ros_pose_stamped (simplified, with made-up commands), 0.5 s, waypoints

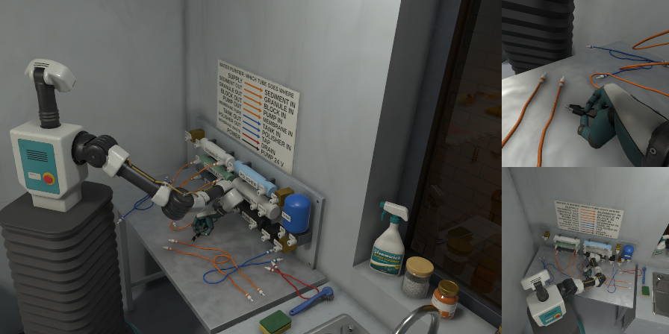R 244 -474 833, -41 12 -91, 27 96 0, 0, tips 18 35 106, 19 56 108, 7 44 66, -10 40 59, -21 40 53. Base. Camera -1295 -1041 1970, 88 20 -44, 25 -97 5
pose: {position: {x: 0.2441, y: -0.4740, z: 0.8325}, orientation: {x: -0.135, y: -0.967, z: -0.031, w: 0.214}}
gripper: {position: 0.0000}
thumb: {thumb_x: 0.0177, thumb_y: 0.0351, thumb_z: 0.1063}
index: {index_x: 0.0186, index_y: 0.0560, index_z: 0.1078}
middle: {middle_x: 0.0065, middle_y: 0.0440, middle_z: 0.0663}
ring: {ring_x: -0.0097, ring_y: 0.0399, ring_z: 0.0590}
little: {little_x: -0.0213, little_y: 0.0401, little_z: 0.0534}
base: {forward: 0.0000, left: 0.0000, turn_left: 0.000}

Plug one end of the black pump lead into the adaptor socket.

pose: {position: {x: 0.2438, y: -0.4736, z: 0.8519}, orientation: {x: -0.135, y: -0.967, z: -0.031, w: 0.214}}
gripper: {position: 0.0005}
thumb: {thumb_x: 0.0187, thumb_y: 0.0452, thumb_z: 0.1008}
index: {index_x: 0.0207, index_y: 0.0454, index_z: 0.1014}
middle: {middle_x: 0.0066, middle_y: 0.0450, middle_z: 0.0625}
ring: {ring_x: -0.0098, ring_y: 0.0409, ring_z: 0.0567}
little: {little_x: -0.0212, little_y: 0.0410, little_z: 0.0520}
base: {forward: -0.0001, left: -0.0001, turn_left: 0.000}
